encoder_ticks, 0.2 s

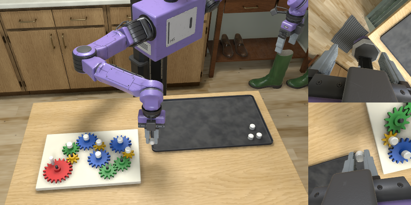R joints 130 82 54 98 -57 -106 92, 485 -494 981, 10 -9 -99, -70 -72 -1, 21. L joints 147 20 30 78 -3 -97 53, 556 211 1125, 0 0 -100, 0 -100 0, 94. Torso joints 729. Base. Camera 1094 -1007 1912, -55 48 -68, 66 75 -1
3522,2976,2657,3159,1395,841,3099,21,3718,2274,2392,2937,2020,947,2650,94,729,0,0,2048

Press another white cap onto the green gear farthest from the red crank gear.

3545,3050,2659,3097,1373,804,2994,0,3718,2274,2392,2937,2019,947,2650,94,729,0,0,2048
